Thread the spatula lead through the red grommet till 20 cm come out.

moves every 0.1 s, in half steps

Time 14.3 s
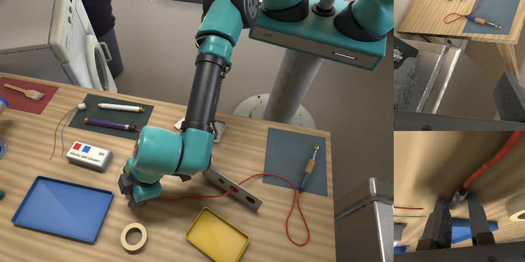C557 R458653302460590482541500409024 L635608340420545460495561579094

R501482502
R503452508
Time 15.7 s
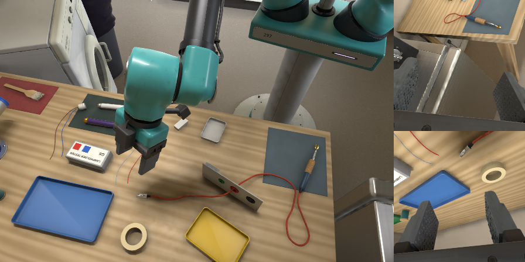C557 R465621312471590468575500434059 L635608340420545460495561579094

hold
hold
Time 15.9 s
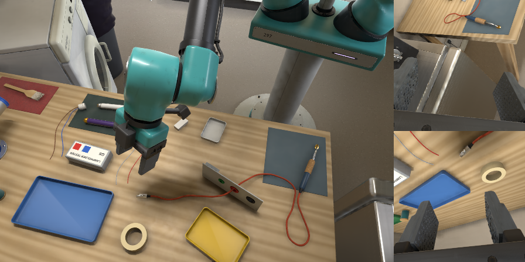C557 R465621312471590468575500433059 L635608340420545460495561579094

hold
hold
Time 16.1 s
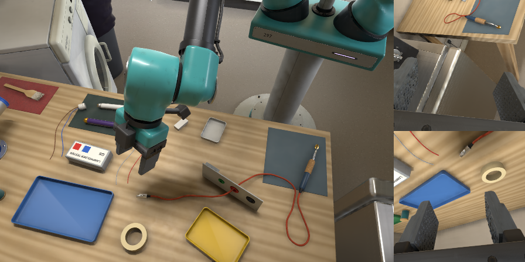C557 R465621312471590468575500433059 L635608340420545460495561579094

done
